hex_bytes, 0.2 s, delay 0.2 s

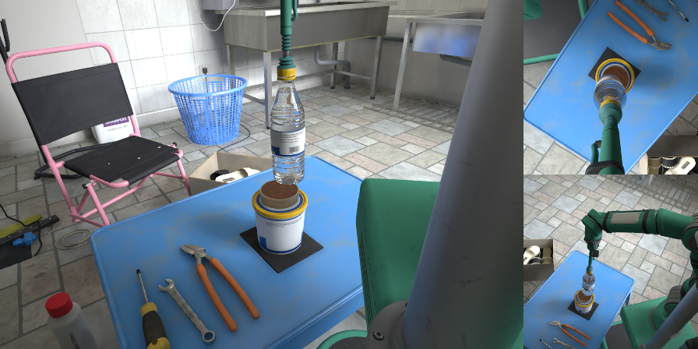R 38 113 568, 0 100 0, -98 0 18, 0. Camera 889, -2 49 87, 100 4 0

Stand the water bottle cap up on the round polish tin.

7FF808848800800800FFF
